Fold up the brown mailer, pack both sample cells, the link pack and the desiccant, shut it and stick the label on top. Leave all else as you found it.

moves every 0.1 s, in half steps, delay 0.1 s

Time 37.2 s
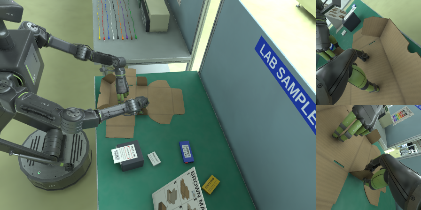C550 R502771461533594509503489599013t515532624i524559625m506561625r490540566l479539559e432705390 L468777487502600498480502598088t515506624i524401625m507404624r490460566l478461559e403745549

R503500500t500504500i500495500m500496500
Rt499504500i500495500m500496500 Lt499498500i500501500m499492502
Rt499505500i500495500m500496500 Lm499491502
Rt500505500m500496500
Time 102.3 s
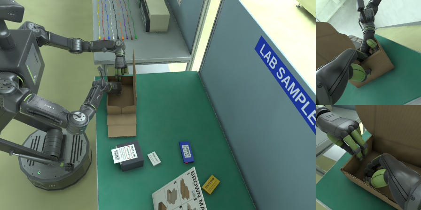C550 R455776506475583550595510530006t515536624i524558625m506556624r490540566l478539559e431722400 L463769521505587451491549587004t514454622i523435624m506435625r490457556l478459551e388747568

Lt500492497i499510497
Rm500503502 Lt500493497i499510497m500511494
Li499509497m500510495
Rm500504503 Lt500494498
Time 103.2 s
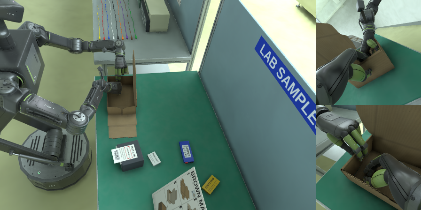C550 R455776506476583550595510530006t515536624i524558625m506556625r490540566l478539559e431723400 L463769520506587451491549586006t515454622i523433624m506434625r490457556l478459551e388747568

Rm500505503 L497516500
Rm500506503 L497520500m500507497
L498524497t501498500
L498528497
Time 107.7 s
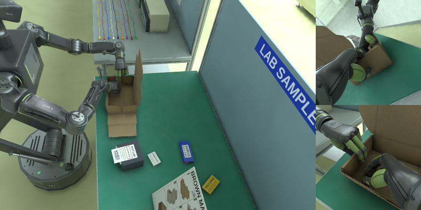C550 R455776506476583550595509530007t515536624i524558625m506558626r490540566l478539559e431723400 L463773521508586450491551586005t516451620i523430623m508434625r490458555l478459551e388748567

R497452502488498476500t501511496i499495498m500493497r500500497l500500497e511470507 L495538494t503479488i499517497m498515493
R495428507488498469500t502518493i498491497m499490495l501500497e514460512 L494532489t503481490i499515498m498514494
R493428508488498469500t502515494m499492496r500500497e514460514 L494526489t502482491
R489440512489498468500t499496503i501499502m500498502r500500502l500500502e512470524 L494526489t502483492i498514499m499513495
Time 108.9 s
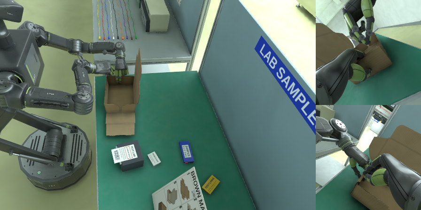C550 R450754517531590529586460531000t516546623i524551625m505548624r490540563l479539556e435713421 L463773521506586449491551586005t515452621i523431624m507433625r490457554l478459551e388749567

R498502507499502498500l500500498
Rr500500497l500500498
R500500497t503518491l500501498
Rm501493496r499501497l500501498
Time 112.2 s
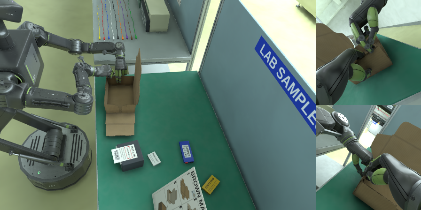C550 R451760518534590529586458530000t516556618i524549624m505540619r490543556l478542551e434717423 L463773521507586450491551586005t515453621i523431624m506433625r490457555l478459551e388749567

R503500485
R503506485
R503512488
R504516489
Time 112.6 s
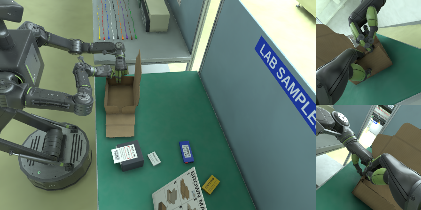C550 R451760517533590529586459530000t516556618i524549625m505540619r490543556l478542551e434716422 L463773520506587450491550586006t515453621i523430624m506433625r490457555l478459551e388749567

R505522491e499504498
R505526491e498504501
R504530489
hold
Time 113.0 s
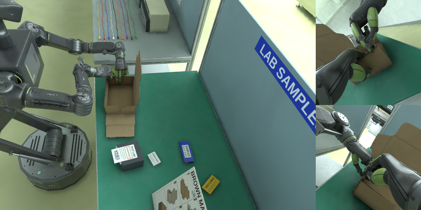C550 R451761517534589530585457530000t516556618i524549625m505540619r490543556l478542551e434716421 L463773520507587451491550586006t515453621i523430624m506433625r490457555l478459551e388748567

R505530491
hold
hold
R505518491
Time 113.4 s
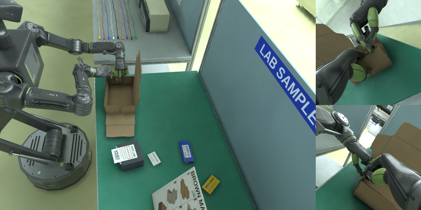C550 R450761517534589530585457530000t516557618i525550625m505540619r490543556l478542551e434717422 L463773520507587450491550586006t515453621i523430624m506433625r490457555l478459551e388748567

R505506491
R505494491
R505484491t505525482
R505484491
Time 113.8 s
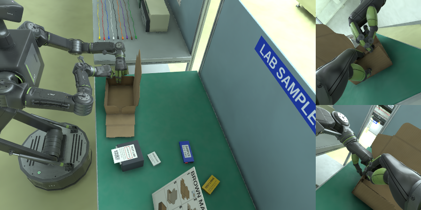C550 R451760516533590528586459530000t516557618i524549624m505540619r490543556l478542551e434716421 L463773520506587450491550586006t515452621i523430624m506433625r489457555l478459551e388749567

R502494496
R500504500
R500510500
R500514497e500500503
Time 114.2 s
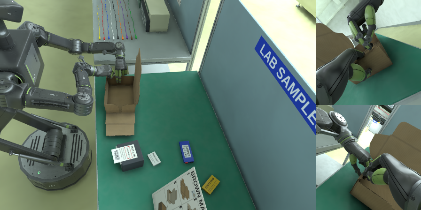C550 R451759516533590528586459530000t516556618i524548624m505540619r490543556l478542551e434715421 L463773521507586450491551586005t515452621i523430624m506433625r490457554l478459551e388749567

R500518497
R500522497
R500528497
R502534496
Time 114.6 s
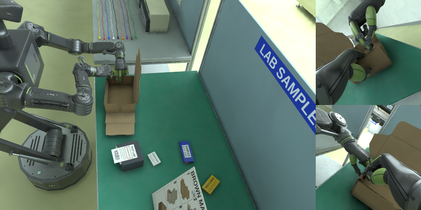C550 R451759516534589529586458529000t516556618i524548624m505540619r490543556l478542551e434715421 L463773521507586450491551586005t515452621i523431624m506433625r490457554l478459551e388749567

R502540496
R502540496
hold
hold
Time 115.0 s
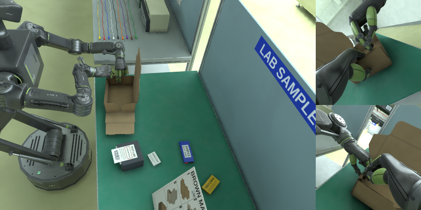C550 R451759516535589530585456529000t516556618i524548624m505540619r490543556l478542551e434716421 L463773521507586449490551585005t515452621i523432624m506433625r490457554l478459551e388749567

R502502496 L495522491505504503500t505475485i498517496m499517492r500499502
R502466493492498506500t505525482e507468497 L497518490510504503500t506470480i498520494m499521490
R503444488489486506500t503516490i496488494m500497498r500499502l500499501e511446478 L497516493511504501500t506469480
R498444471483474508500t501496501i498500499m501509504r500498506l501498505e511436453 L495512494510502503500i498520494
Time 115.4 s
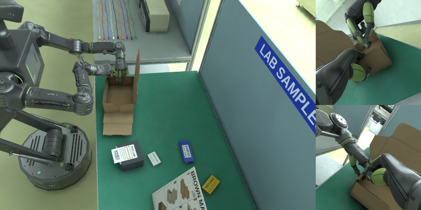C550 R451755515532591528586460532000t516556618i524548624m505540619r490543556l478542551e435714420 L463773520506588452491548587003t515451620i523432624m506433625r490457554l478459551e388749567

R495462455477460513500t499478506i499513502m501520506r500497507e506432431 L495510494510502503500
R493476449471452515500t499480506i499511502m501516506r500499507l501499507 L492508496510502503500
R493480447470448517500t499472507i500515502m501519506 L476508509
R495482443472448517500t499477507i501510502m501518508r500501503 L458508524
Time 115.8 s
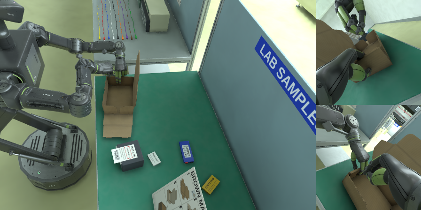C550 R450749506517597518574476562000t516555618i524551623m505543617r490540564l479539558e436700408 L463773520505590457490543590003t514451620i523433624m506433625r490457555l478459551e388748568

R499486424480452511500t499469507i501517502m501523507r500500502 L446508535
R504492402491458505500t499475507i500510502m501520508e468466395 L445508536
R511498379498466501500t499465507i502519502m501523508 L448508534
R516500367504470499500t499490502i499504501m501508503 L451510529
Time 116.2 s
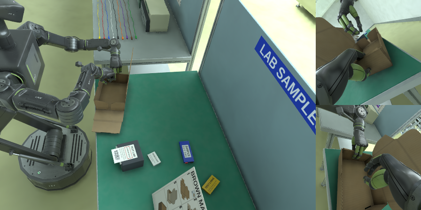C550 R450747488506599510550489586016t515533624i524564625m506562624r490540566l479539559e432689390 L453773527505590457490543590003t514451620i523434624m507432626r490457555l478459551e380749574

R517504364504472499500t500487500i499511500m500513501 L467516519
R518506368504474499500t500499500i499501500m500504501 L483522508
R517512374506474498500t500490500i500510500m500512500 L493524503
R517518377507474497500
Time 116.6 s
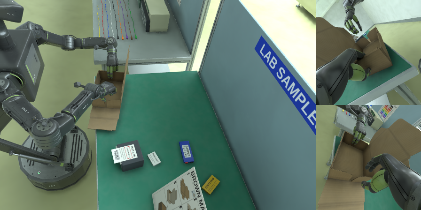C550 R453748460505599515532484594037t515521624i524573625m506573626r490540566l479539559e417690364 L449773530506590457491544590003t513450620i523433624m507432626r490457555l478459551e374749577

R512532396521478494500m500507500
R508546420536486494500
R508556433545492492500 L493522501504502502500
R508560440545494489500
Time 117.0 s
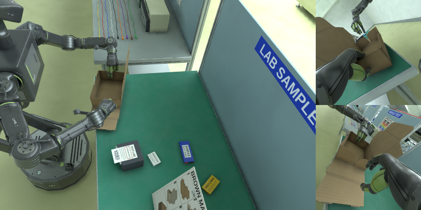C550 R456755440506593535518464592051t515514624i524580626m506580626r490540566l479539559e401703350 L449773531506590457491544589003t513450620i523433624m507432626r490457555l478459551e374749577

R508562445545494489500
R506546459535496493500
R502520483
R500502500504500499500
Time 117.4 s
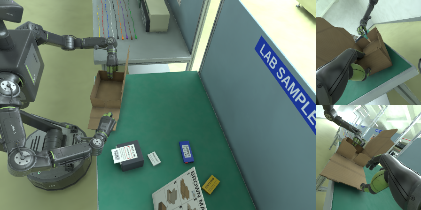C550 R458765430510579560513439578052t515514624i524580626m506580626r490540566l479539559e393716348 L449773530506590457491543590003t513450620i523433624m507432626r490457555l478459551e374749577

R499498506500500500500
hold
hold
R498500504
R498498507
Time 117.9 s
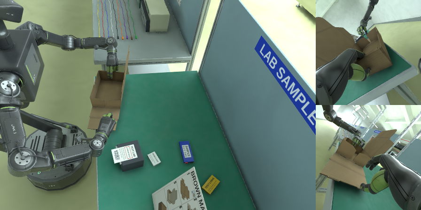C550 R457765431510579561513438578052t515514624i524580626m506580626r490540566l479539559e393716348 L449773530506590457491543590003t513450620i523433624m507432626r490457555l478459551e374749577

R498498507
hold
hold
R482498494504504499500
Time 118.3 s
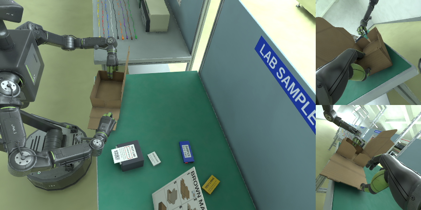C550 R457765431510579561513438578052t515514624i524580626m506580626r490540566l479539559e393716348 L449773531506590457491543590003t513450620i523433624m507432626r490457555l478459551e374749577

R463498486507510499500
R455500479509512498500
R459500481507512497500 L494522502500502503500
R463500483506510498500
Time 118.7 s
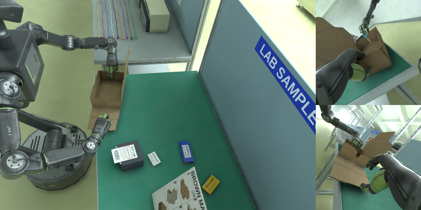C550 R451764429514576563517435574052t515514624i524580626m506580626r490540566l479539559e384717344 L449773531506590457491543590003t513450620i523433624m507432626r490457555l478459551e374749577

R470506488509508498500 L494524502498502501500
R481518495513504497500e458550505 L494524502498502501500
R491528505516502498500e470566517
R498528517515502496500e480566523 L493522501500502503500
